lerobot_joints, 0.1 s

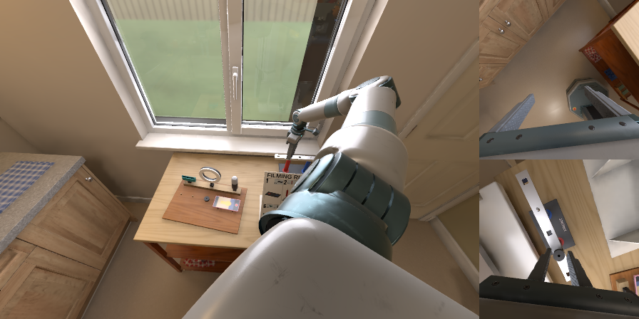R joints 14 88 -58 70 106 -49 153, 322 -804 954, 0 0 -100, -4 100 0, 40. L joints 40 58 -52 123 66 -97 55, 463 331 1058, 0 0 -100, 0 -100 0, 128. Torso joints 947. Base. Head -51 47. Camera 104 -64 1673, 43 -53 -73, -78 -63 0
{"right_j1.pos": 14.5, "right_j2.pos": 88.4, "right_j3.pos": -58.0, "right_j4.pos": 70.4, "right_j5.pos": 106.0, "right_j6.pos": -48.9, "right_j7.pos": 152.9, "right_grip.pos": 32, "left_j1.pos": 40.2, "left_j2.pos": 58.4, "left_j3.pos": -51.9, "left_j4.pos": 123.5, "left_j5.pos": 66.5, "left_j6.pos": -97.2, "left_j7.pos": 55.1, "left_grip.pos": 100, "t1.pos": 947.5, "forward.pos": 0.0, "left.pos": 0.0, "turn_left.pos": 0.0, "pan.pos": -51.1, "tilt.pos": 46.6}

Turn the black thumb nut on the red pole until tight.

{"right_j1.pos": 14.5, "right_j2.pos": 88.3, "right_j3.pos": -58.0, "right_j4.pos": 70.2, "right_j5.pos": 106.0, "right_j6.pos": -49.0, "right_j7.pos": 153.5, "right_grip.pos": 32, "left_j1.pos": 40.2, "left_j2.pos": 58.4, "left_j3.pos": -51.9, "left_j4.pos": 123.5, "left_j5.pos": 66.5, "left_j6.pos": -97.2, "left_j7.pos": 55.1, "left_grip.pos": 100, "t1.pos": 947.5, "forward.pos": 0.0, "left.pos": -0.1, "turn_left.pos": 0.0, "pan.pos": -51.0, "tilt.pos": 46.7}
